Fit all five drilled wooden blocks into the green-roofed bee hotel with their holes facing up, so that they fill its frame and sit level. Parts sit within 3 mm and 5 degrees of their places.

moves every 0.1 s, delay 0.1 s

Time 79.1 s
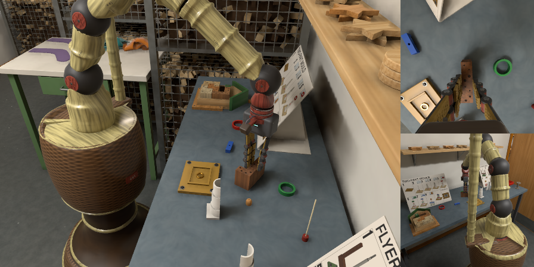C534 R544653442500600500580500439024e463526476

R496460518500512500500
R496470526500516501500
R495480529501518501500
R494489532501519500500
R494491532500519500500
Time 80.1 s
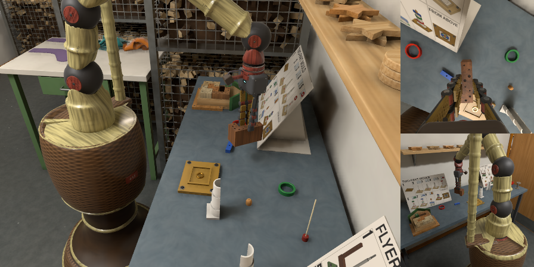C534 R540634470500600500534500406024e450514491

R493496534501518500500
R493496533500518500500
R493497533500519500500
R493497534501519500500
R494497534501519500500
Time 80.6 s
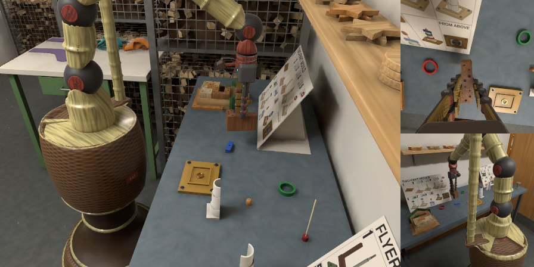C534 R537633488500600499499499400024e446512498

R494497533501519500500
R494497533501519500500
R494497533501519500500
R494497534500519500500
R494497534500518500500
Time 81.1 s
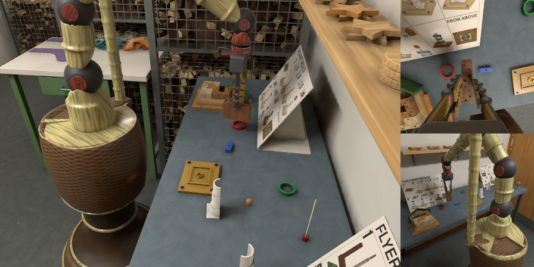C534 R535633506500600500465500406024e443511504

R494497534501518500500
R494498533501519500500
R494498533501519500500
R494498533501519500500
R494497534501519500500
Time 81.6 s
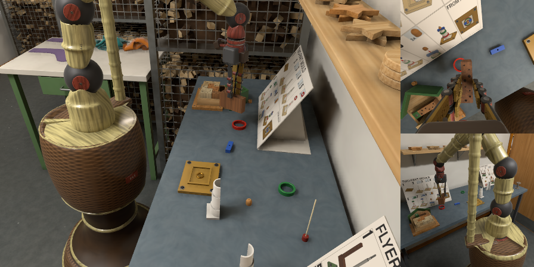C534 R532632524500600500435500424024e442511510

R494497534501519500500
R495498534500519499500
R495498533500519499500
R495498534501518500500
R495498534501518500500
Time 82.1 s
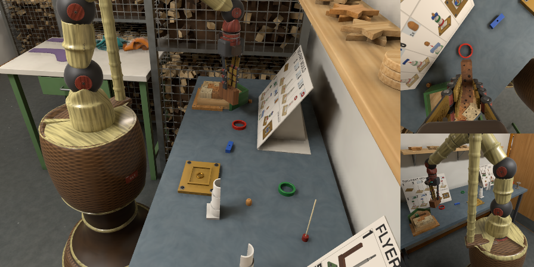C534 R530632542500600499413500451024e442511516

R496498533501519500500
R496498533501519500500
R496498534501519500500
R495499534501519500500
R495500534501519500500
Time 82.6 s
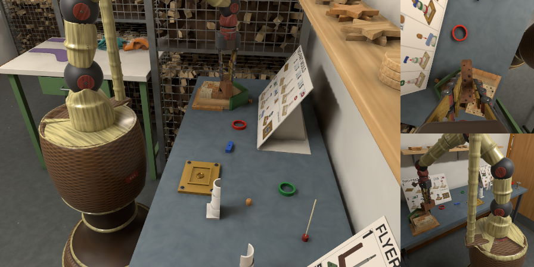C534 R528632561500600500401500484024e444513523

R496500536501518499500
R497502538500517500500
R498503535500511500500
R498505528501505500500
R498502515
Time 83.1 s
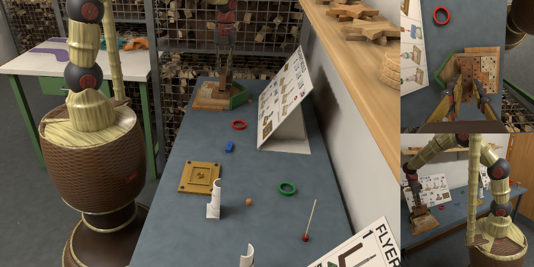C534 R527634580500600499401500514024e447516532

hold
hold
hold
R498500499500499499500
R497501499500498499500
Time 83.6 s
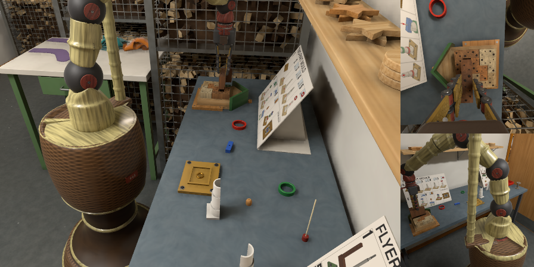C534 R527635584500600501401500515024e448517533

R497502499
R498502500
R498504500
R499505500
hold
